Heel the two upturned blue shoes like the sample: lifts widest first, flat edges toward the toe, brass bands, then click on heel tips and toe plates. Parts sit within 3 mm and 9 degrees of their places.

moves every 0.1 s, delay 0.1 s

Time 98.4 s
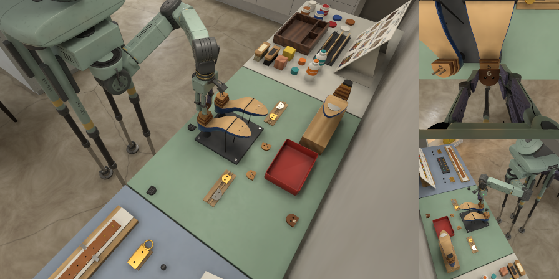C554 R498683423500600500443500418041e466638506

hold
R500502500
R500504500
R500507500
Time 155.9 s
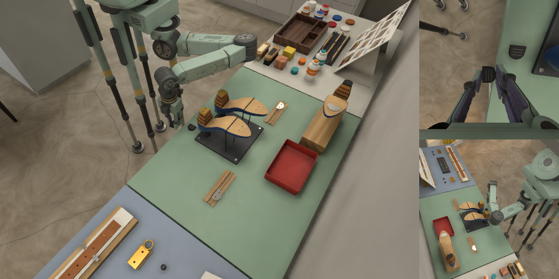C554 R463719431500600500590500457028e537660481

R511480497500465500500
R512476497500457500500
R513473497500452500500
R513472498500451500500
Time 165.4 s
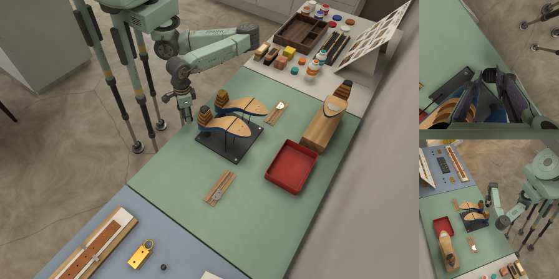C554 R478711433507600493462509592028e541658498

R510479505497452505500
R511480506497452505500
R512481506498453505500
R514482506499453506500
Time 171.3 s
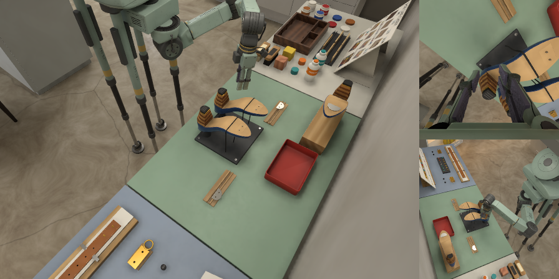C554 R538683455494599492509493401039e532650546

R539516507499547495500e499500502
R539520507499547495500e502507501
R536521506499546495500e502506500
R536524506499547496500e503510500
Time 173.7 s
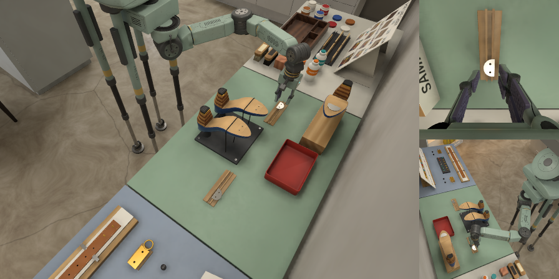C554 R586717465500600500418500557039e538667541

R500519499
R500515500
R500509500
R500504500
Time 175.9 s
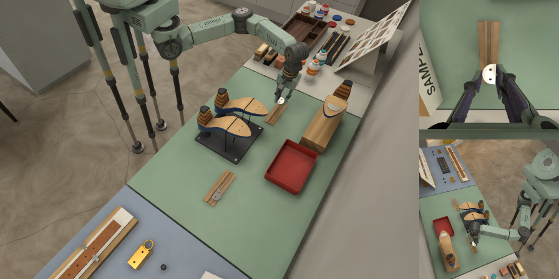C554 R583711461500600500418500557027e538665539

R474449475e496460482
R471452471e496466479
R468461467
R465468465
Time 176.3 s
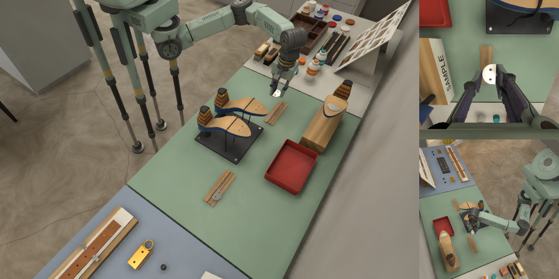C554 R570687448500600500418500557027e536647529

R465478466
R468487469
R477495476
R485498484
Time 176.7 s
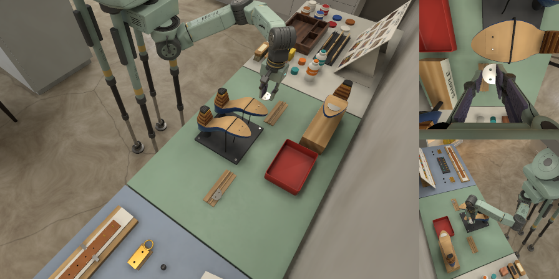C554 R558681435500600500418500557027e536643521

R493500493
hold
hold
hold
hold
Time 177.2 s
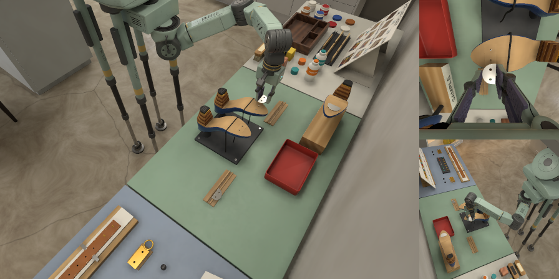C554 R555681433500600500418500557027e536642518

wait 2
R496501495
R492502489
R488503484
R487504483
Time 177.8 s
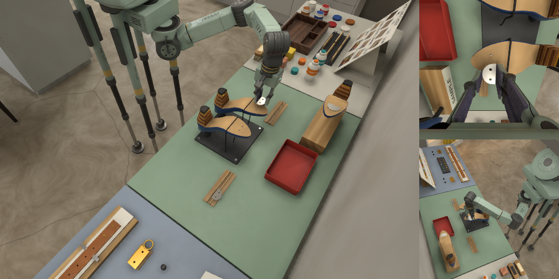C554 R553681430500600500418500557027e536642516

R491506488
R496507495
R499506499
R500505500
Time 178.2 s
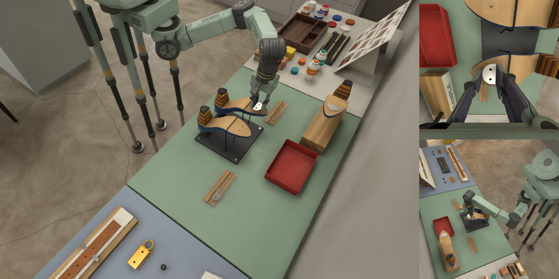C554 R550684425500600500418500557027e537642513

R500503500
hold
hold
R500501500500500500510
R500501500500500500506
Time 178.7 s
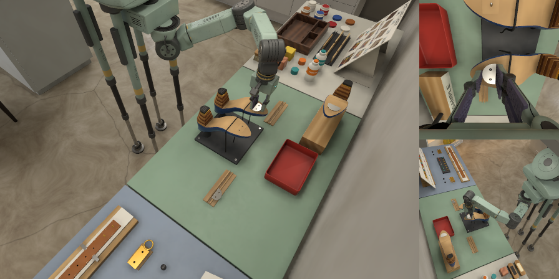C554 R550685425500600500418500557027e537643513

hold
R500500500
R499498500
R498494501
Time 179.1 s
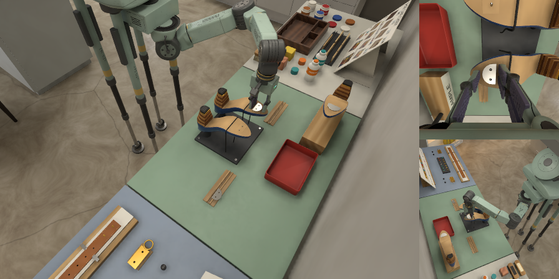C554 R550685425500600500418500557037e537643513

R498493501
R499495501
R500499500
hold
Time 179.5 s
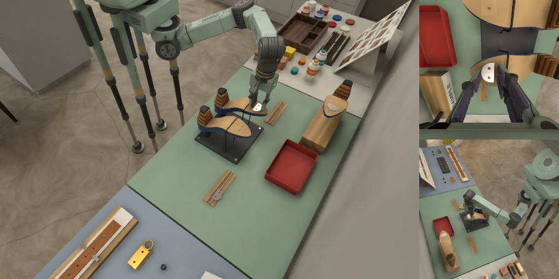C554 R549683426500600500418500557033e537642513

R500500500500500500479
R500500500
hold
hold
hold
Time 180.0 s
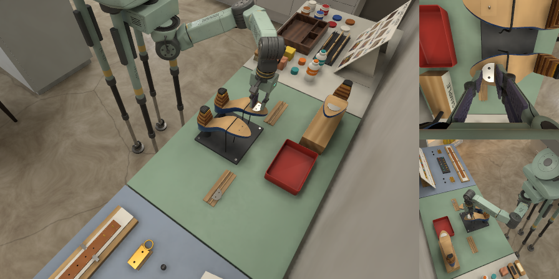C554 R549683426500600500418500557023e537642513

hold
R500501500
R500504500
R500506500
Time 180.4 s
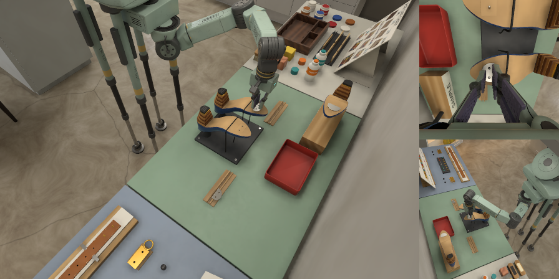C554 R549683426500600500418500557012e537642513

R500505500
hold
hold
R500506500
R500509500
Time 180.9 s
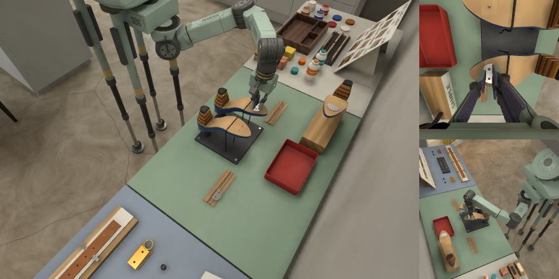C554 R549684426500600500418500557012e537643513

R501511500
R501513500
hold
hold
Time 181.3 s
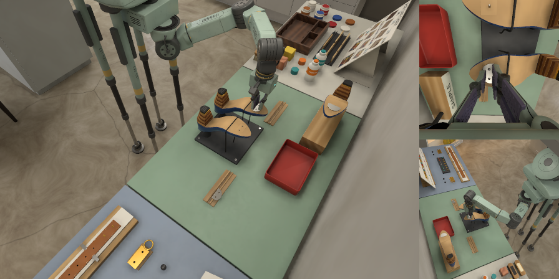C554 R549684426501600499418501557012e537643513

R500508500
R500504500
R500503500
hold
hold
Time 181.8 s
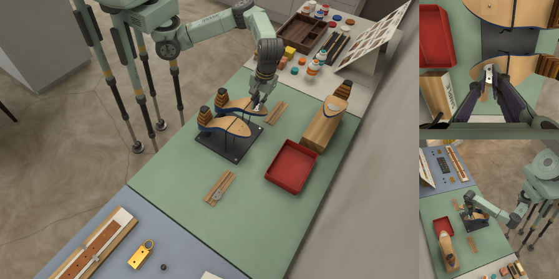C554 R549684426500600500418501557012e537643513

R499497498500497500500
R497491494500493500534
R493482486500483500500
R488476477501472501500
R482476466500462500500
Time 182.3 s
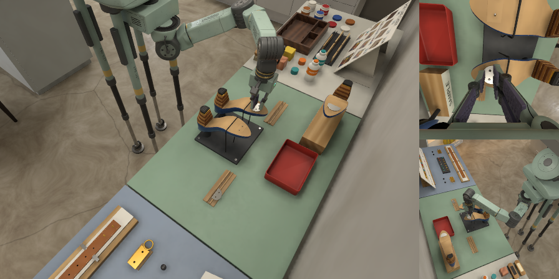C554 R548680423500600500411501546020e536640510

R478482459500456500500e490489459
R476492455500453500500e490496455
R476501453500452500500e487496455
R476509454500453499500e488503457
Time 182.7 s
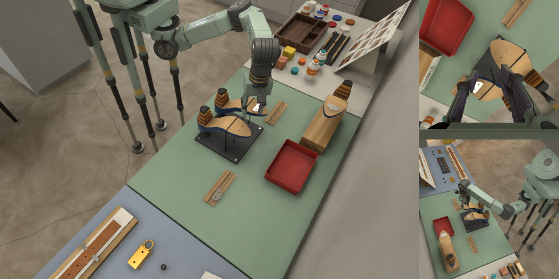C554 R539673406499600500401499485046e531634493

R476515454500453499500e488509457
R476522454499451499500e487511458
R477525456499451499500
R478528458499452500500
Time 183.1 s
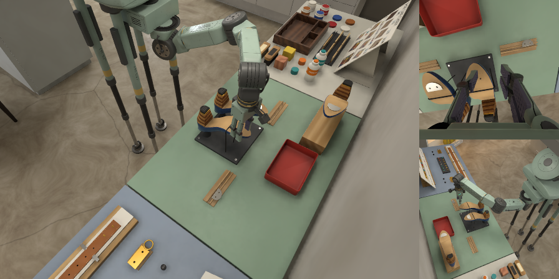C554 R530678386500600501434500425046e526637474

R479531460499453500500
R480535461500451499500
R481536463500452499500
R482538465499452499500
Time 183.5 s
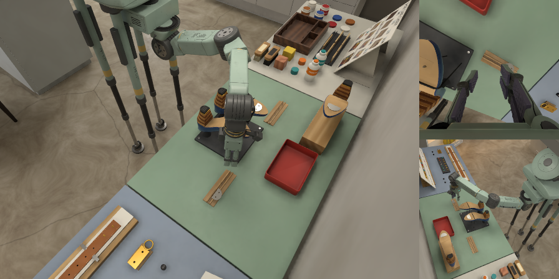C554 R521691369500600501499501400046e518642458

R483541467499452499500
R486540471499456500500
R489536478499463500500
R493528485499472499500
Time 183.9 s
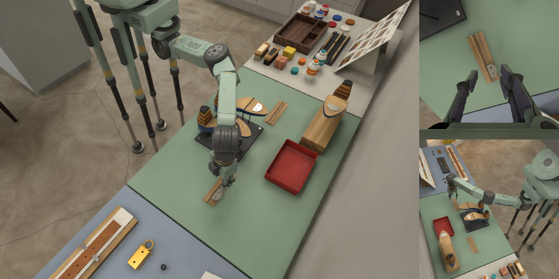C554 R513707355500600501562501422046e510650444

R497518492499482499500
R499508497499492500500
hold
hold
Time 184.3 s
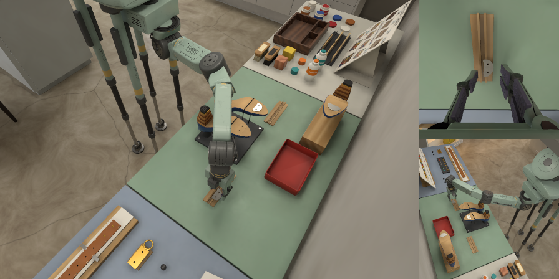C554 R511716350500600500582500443046e507655441

R501500500500500500500
hold
hold
hold
R498506502
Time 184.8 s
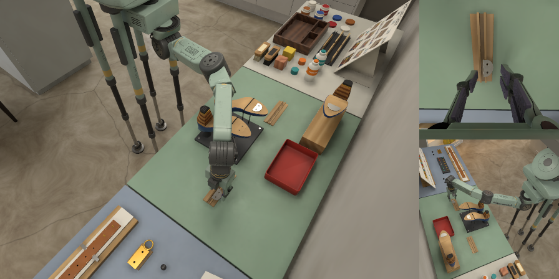C554 R512716350500600500583500444046e507655441

R496513503
R496518503
R497519502
R498517502
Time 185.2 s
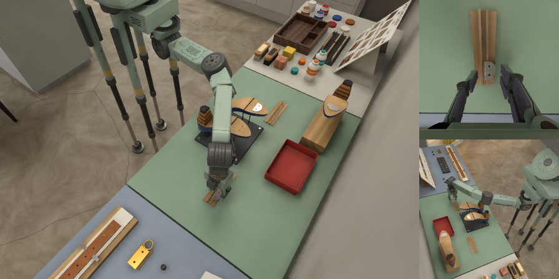C554 R510720351500600500582500443046e509656442

R499513501
R500507500
R500503500
R498500501
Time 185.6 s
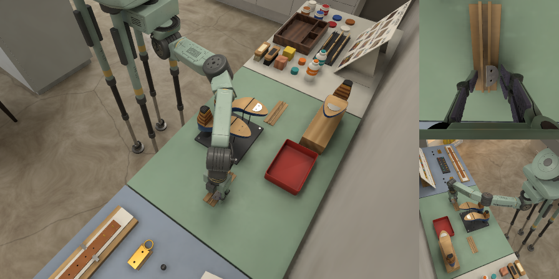C554 R510726352500600500582500443046e510658442

R497500503
R496499503
R496500502
R497500501
